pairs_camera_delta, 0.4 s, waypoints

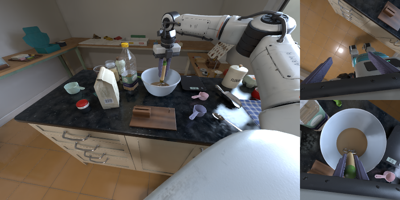R 77 -157 610, -3 64 76, 97 -17 19, 25. L -243 43 8, 0 74 67, 85 -35 39, 128. Base. Head -32 42. Camera 1349, 0 -74 -67

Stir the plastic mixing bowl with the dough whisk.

R: position x=-32 y=-33 z=+36 rotation rx=-0.6 ry=+0.6 rz=+0.4 grip=-25 | L: position x=-1 y=+0 z=+0 | base forward=+1 left=+0 turn_left=+0.0 | head pan=+0.2 tilt=+0.0
